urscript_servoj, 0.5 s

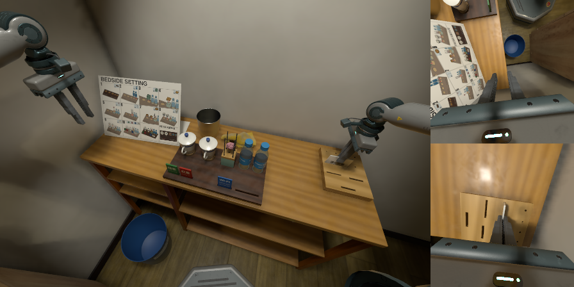R joints 89 73 -109 91 -90 71 -51, 540 -576 65, 0 0 -100, 93 -36 0, 3. L joints 94 56 -82 90 92 -101 103, 632 415 277, 0 0 -100, -93 36 0, 30. Torso joints 734. Base. Camera 134 -6 658, 67 -5 -74, -7 -100 0
servoj([1.5591, 1.2777, -1.8959, 1.5812, -1.5778, 1.2309, -0.8939]) # right
rq_move(249) # right
servoj([1.6357, 0.9732, -1.4273, 1.5687, 1.6047, -1.7667, 1.8030]) # left
rq_move(196) # left
set_torso([0.734])
set_base([0.000, 0.000, 0.0000])

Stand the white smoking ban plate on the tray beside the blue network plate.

servoj([1.6208, 1.3021, -1.8608, 1.6192, -1.5686, 1.3256, -0.8846]) # right
rq_move(255) # right
servoj([1.6358, 0.9740, -1.4273, 1.5698, 1.6050, -1.7665, 1.8033]) # left
set_base([0.000, 0.000, -0.0001])
